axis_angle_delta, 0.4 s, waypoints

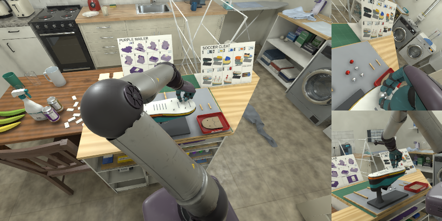R 507 -125 230, 0 1 -100, 21 -98 -1, 10, tips 15 32 124, 23 58 125, 6 57 125, -10 43 56, -22 42 51. Base. Camera 16 131 770, 62 -21 -76, -31 -95 0

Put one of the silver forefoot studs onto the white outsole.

position: 0.0 0.1 -0.1; rotation: -0.01 0.01 -1.00 58.1; gripper: 0.0; thumb: 0.2 1.0 -0.3; index: -0.1 -0.7 -0.2; middle: 0.1 -0.3 -0.2; ring: 0.0 0.0 0.0; little: 0.1 -0.1 0.0
base: 0.0 0.0 0.0
